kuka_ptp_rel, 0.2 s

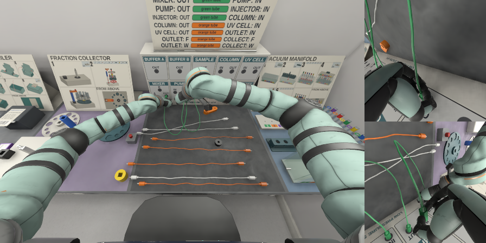R joints 76 36 -60 101 73 -85 -9, 549 -17 1018, 71 -29 -64, 0 91 -41, 4, tips 15 27 91, 15 49 91, 6 38 52. L joints 58 36 -56 78 42 -39 -56, 671 100 917, 94 15 -30, 1 89 46, 0, tips 17 -32 86, 17 -43 87, 5 -37 58. Torso joints 270. Base. Head 0 46. Camera 119 3 1391, 62 0 -78, 0 -100 0

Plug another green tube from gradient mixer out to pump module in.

R: GRIP(0.0)
L: PTP_REL {A1 -0.37, A2 0.18, A3 0.15, A4 0.57, A5 -0.35, A6 -0.20, A7 0.30}
L: SET_index({index_x 0.1, index_y -1.0, index_z -0.1})
L: SET_middle({middle_x 0.0, middle_y 0.3, middle_z -1.9})
